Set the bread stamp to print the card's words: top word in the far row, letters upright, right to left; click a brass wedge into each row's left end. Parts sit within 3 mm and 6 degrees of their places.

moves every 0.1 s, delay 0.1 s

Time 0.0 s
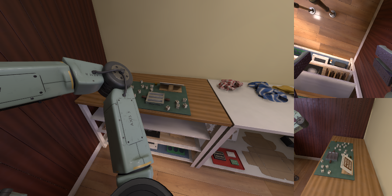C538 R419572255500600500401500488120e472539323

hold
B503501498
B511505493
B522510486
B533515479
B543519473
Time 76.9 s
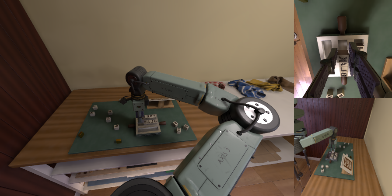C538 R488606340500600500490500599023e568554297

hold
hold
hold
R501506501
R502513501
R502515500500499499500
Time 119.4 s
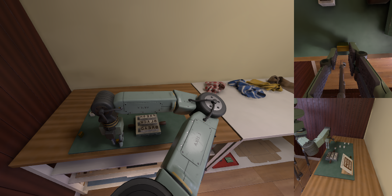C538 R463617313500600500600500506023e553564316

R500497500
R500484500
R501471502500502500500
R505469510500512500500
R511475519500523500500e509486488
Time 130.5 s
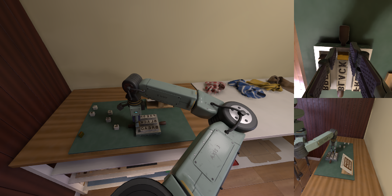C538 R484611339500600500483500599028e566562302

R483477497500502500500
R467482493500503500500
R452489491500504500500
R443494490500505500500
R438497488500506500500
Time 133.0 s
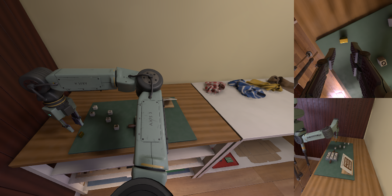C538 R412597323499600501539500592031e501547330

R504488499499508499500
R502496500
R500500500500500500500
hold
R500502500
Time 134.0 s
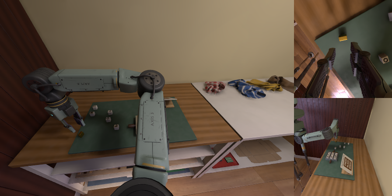C538 R412604323500600500532500595031e502551332

R499523502500491500500
R499512501500495500500
hold
R500500500
hold
R500501500
R499505500
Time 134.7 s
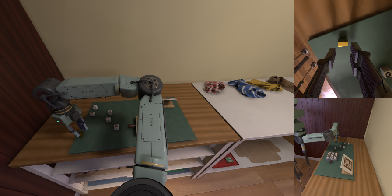C538 R412611324500600500523500597031e502555333

R499511500
R499514500
R500513500
R500508500
hold
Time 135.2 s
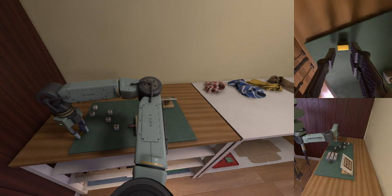C538 R412616324500600500523500597031e501557334

hold
hold
R500500500500500500469
hold
hold
hold
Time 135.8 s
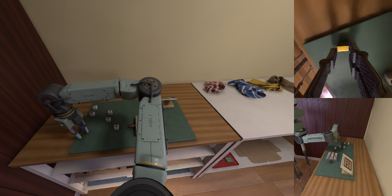C538 R412616324500600500523500597024e501558334

hold
hold
hold
hold
R500492500
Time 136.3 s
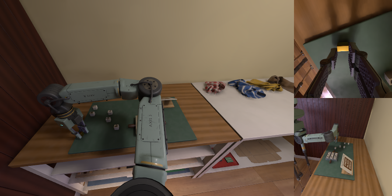C538 R412616324500600500523500597023e501558334

R500477500
R506470501500507500500
R517474501500519500500
R527482502500530500500
R534489502500537500500
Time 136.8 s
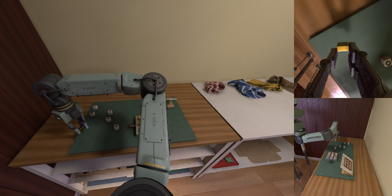C538 R418605325500600500546500589023e508550331

R538491502500542500500e537491490
R539493502500543500500e537502492
R538495503499543499500e537502490
R538497503499542499500e537495485
R538496503499542499500e535503487
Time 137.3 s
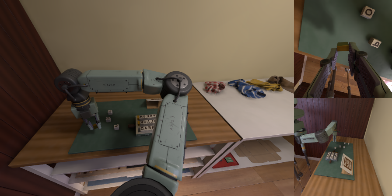C538 R436602326500600500592500539023e524548326

R538497503500543500500e536504485
R538499503500543500500e536496479
R538499502500542499500e533491476
R538499502500543499500e533504480
R539500503500544500500e535506477
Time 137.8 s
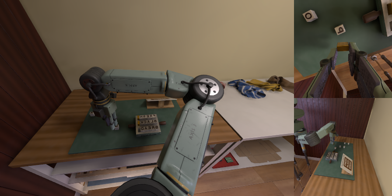C538 R458601327500600501590500456023e547548315

R539501503499543500500e533499472
R538501502499542500500e529491467
R538503503500543500500e527490465
R538505503500543499500
R533507502500537499500
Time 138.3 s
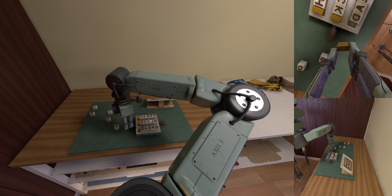C538 R478602329500600500532500405023e563545297

R524509501500527500500
R515509501500517500500
hold
hold
hold
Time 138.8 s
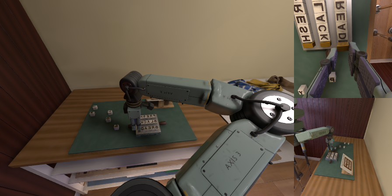C538 R485605329500600500505500400023e567544290

hold
R500505500
R499509500
R500510500
R502508501
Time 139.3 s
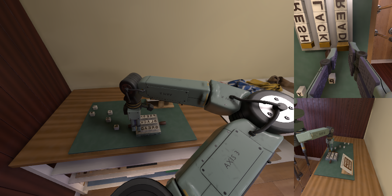C538 R485608329500600500506500400023e567545291

R502506500
R501506500
R499506500
R499506500
R499505500
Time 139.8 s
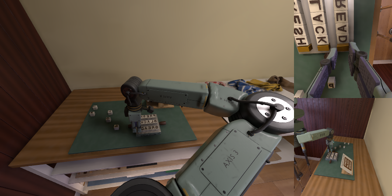C538 R485611329500600500506500400023e567546291

R500504500
R500504500
R500504500
hold
hold
R500496500e501503500
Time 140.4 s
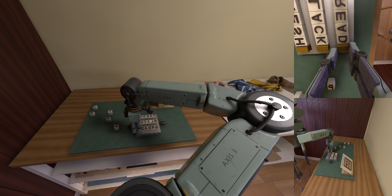C538 R485612329501600500505500400023e567546292

R499489500
R499483500
R499482499
R499489500
hold
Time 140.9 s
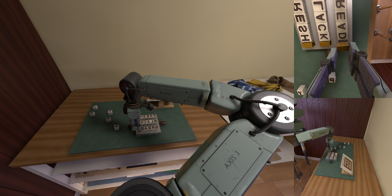C538 R485606329500600500505500400023e567544291

hold
hold
R500504500500499500500
R501509499
R502510499
R503508500
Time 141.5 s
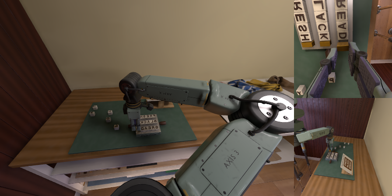C538 R485608329500600500506500400023e567545291

R502506500
R500506500
R499506500
R499506500
R500505500
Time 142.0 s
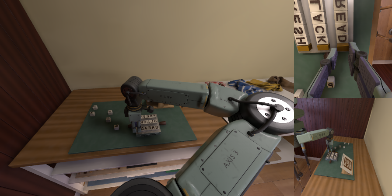C538 R485611329500600500506500400023e568546292

R500505500
hold
hold
R500501500500500500510
R500501500500500500505
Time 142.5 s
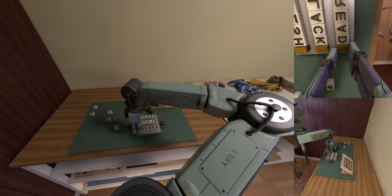C538 R485613329500600500506500400023e568547292

hold
hold
R500497500
R500488500
R500478501500498500500
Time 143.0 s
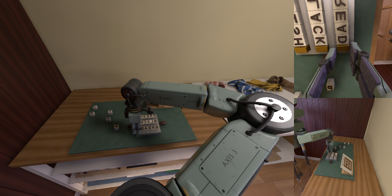C538 R485613329500600500506500400028e568547292

R500477506500487500500e499501503
R500481511500475500500e498510510
R500486516500465500500
R500490518500460500500
R499493519500457500500
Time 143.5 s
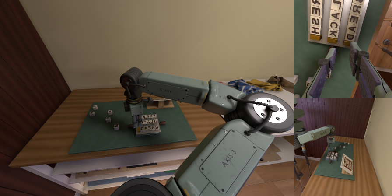C538 R485602334500600500544500410028e567550296

R499495520500457499500
R500497519500457499500
R500499519500457500500e494510512
R500502519501457500500e495504508
R500504519501459500500e495505508
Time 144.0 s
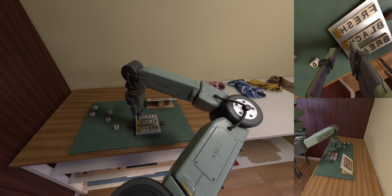C538 R485600344500600499594500467028e563556303

R499507515500466500500e496511509
R500509511500475500500e497505505
R500507506501487500500e499500501
R500502502501496500500e500497499
hold
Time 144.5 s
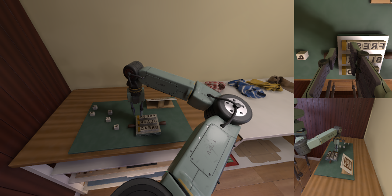C538 R485603350500600500599500512028e562558306

hold
R500502500500500500472
R499504500
R499506500
R499507500
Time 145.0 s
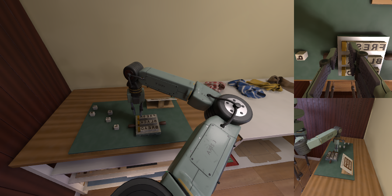C538 R485605350500600500599500512018e562559306

R500507499
R500507499
R500507500
R500507501
R500507500
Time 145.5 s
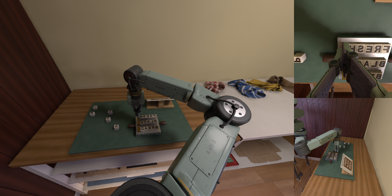C538 R485608350500600500599500512000e562560306

R500507500
R500509500
R500512500
R500513500
R500516500
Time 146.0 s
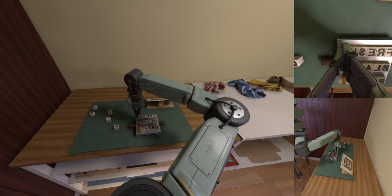C538 R485612351500600500599500512000e563562306

R500517500
hold
hold
R500507500
R500498500
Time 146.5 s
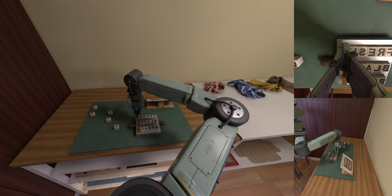C538 R485612351501600500599499512000e562562307

R500491500
R501486498
R501489490
R502496481
R503501476
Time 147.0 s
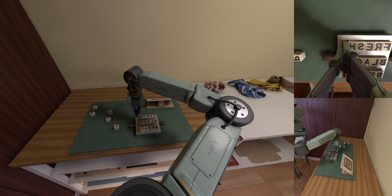C538 R485608348500600500599500512000e563559305

R503504476
R502506486
R500508495
R500511500
R500513500e501509502
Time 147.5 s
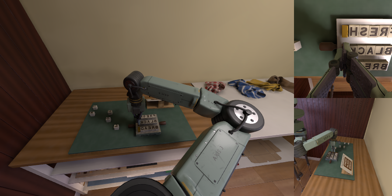C538 R486611340500600500599500512000e567561301

R500513500e503510501
R500516500
R500517500
hold
hold
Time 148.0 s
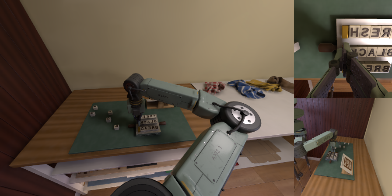C538 R486612341500600501599499512000e567562302

R501507500
R501498500
R500491500
R500486498
R501490489
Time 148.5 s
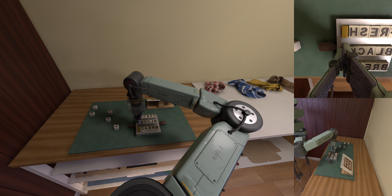C538 R486609340500600500599500512000e567561301

R503496481
R503501476
R502504476
R501506485
R501508495
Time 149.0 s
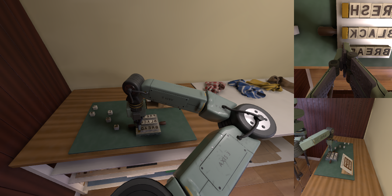C538 R487609329500600500599500512000e570560296

R500511500
R500513500
R500513500
R500515500
R500517500
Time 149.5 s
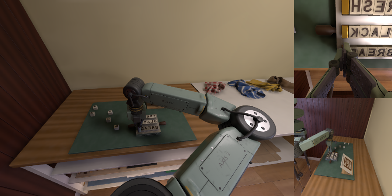C538 R487612330500600501599500512000e570561297

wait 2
R500515500
R500507500
R500498500
R500489500e500498499
R500482500e499496500
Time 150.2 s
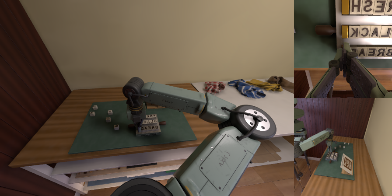C538 R487612329500600500599500512000e570561296

R500486500
R500495500
hold
hold
R500496500500491500528
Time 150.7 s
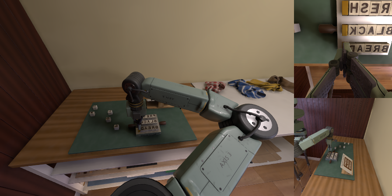C538 R487606329500600500599500512000e570559296

R499493500500481500500e499501502
R499493500500469500500e499493499
R498496500500460500500e499498501
R498498499500456500500e499497500
R498501499500454500500e499502502
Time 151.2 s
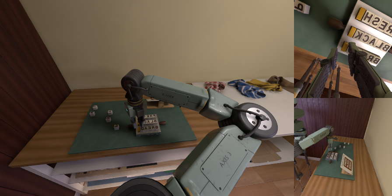C538 R487604329500600500577500564028e569558296

R499501500500454500500e499501502
R498503500500454500500e499501502
R498506500500455500500
R498508499500456500500e500500500
R499509500500465500500e500498499
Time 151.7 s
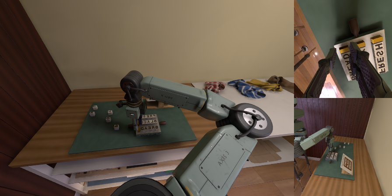C538 R486606329500600500506500600028e569560297

R500510500500475500500
R499511500500487500500
R500511500
R500511500
R500510500
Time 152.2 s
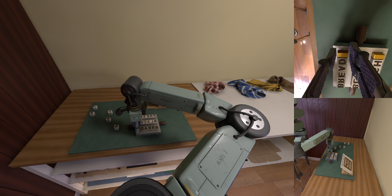C538 R486612329500600500483500599028e569563298

R500506500
R500502500
hold
hold
R500500500500500500493
hold
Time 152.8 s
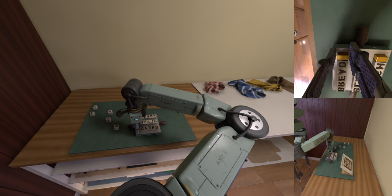C538 R486613329500600500483500599027e570563298

hold
hold
hold
R500500500500500500496
R500499500
R500498500
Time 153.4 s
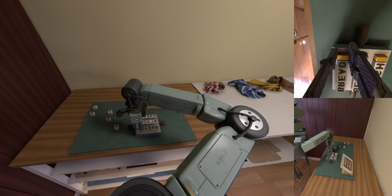C538 R486613329500600500483500599023e570563298

hold
hold
R500499500500500500510
R500500500500500500504
hold
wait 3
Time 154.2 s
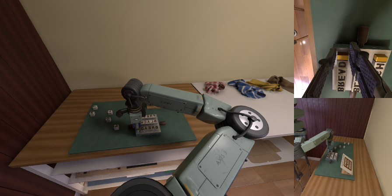C538 R486613329500600500483500599028e570563298

hold
R500491500
R500483502
R498484513
R497491523
R498500525
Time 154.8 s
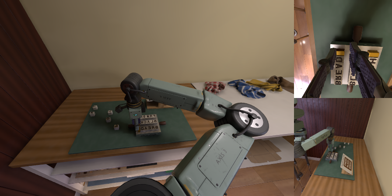C538 R485608334500600500483500599028e567561300

R498505521
R499508511
R499510504
R500511500
R500510499
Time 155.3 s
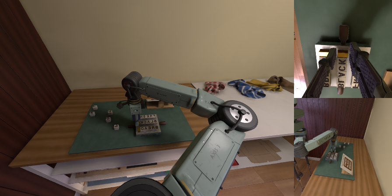C538 R484612339500600500483500599028e566563303

R500506500
hold
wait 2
R500500500500500500493
hold
hold
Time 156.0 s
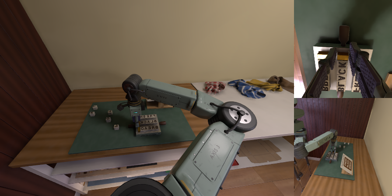C538 R484613339500600500483500599027e566563303

hold
R500499500
R500498500500500500496
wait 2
R500499500500500500510
R500500500500500500504
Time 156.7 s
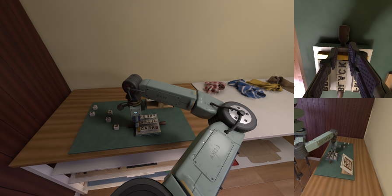C538 R484613339500600500483500599024e566563303

hold
hold
hold
R500491500
R500483502
R499483512
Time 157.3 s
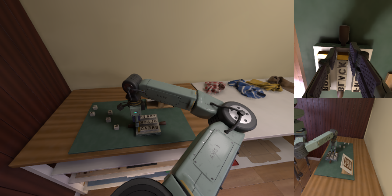C538 R484611340500600500483500599028e566562303

R497491523
R497499526
R498505521
R499509511
R499510504
